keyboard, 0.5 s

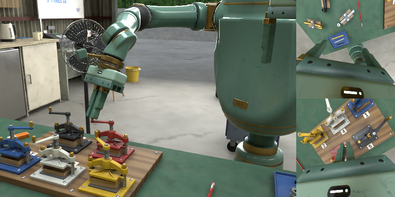R -141 251 698, -32 89 -33, -72 0 69, 7. L 268 79 508, 0 100 0, -56 0 83, 110. Camera 1244, 0 29 96, 100 -1 0

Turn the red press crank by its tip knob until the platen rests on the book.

R> d56 f1 w39 x7 L> w1
